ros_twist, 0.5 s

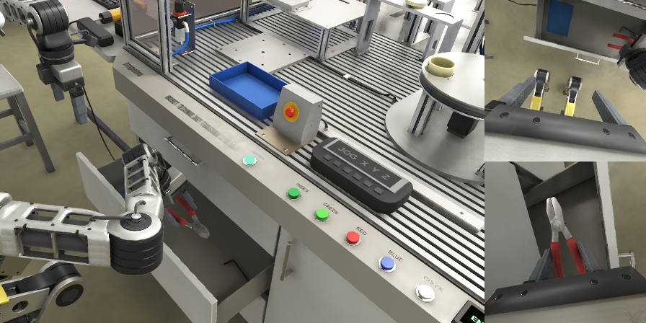R 475 -251 230, 37 -24 -90, -93 0 -38, 50. L 341 -9 479, 0 0 -100, 0 -100 0, 110. Camera 65 -857 1032, 54 54 -65, 74 -67 6

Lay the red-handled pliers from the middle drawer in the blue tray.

right_twist: {linear: {x: -0.010, y: 0.000, z: 0.066}, angular: {x: 0.00, y: -0.03, z: 0.02}}
right_gripper: {position: 0.040}
left_twist: {linear: {x: 0.000, y: 0.000, z: 0.000}, angular: {x: 0.00, y: 0.00, z: 0.00}}
left_gripper: {position: 0.110}
